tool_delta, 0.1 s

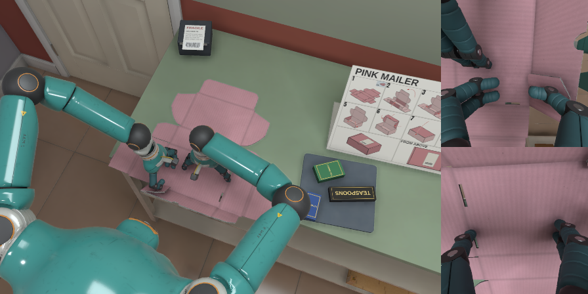R -71 1216 511, 0 100 0, -93 0 36, 126, tips 0 -74 145, 12 74 146, -12 74 146. L -195 1195 491, 21 97 -8, -37 0 -93, 42, tips 0 30 129, 12 -30 131, -12 -30 131. Base. Camera 1232, -2 90 44, 100 2 0

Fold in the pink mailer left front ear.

R502499515505501500490t500506502i500496502m500497502 L500500501500500500501t500501500i500500500m500500500 B500500500
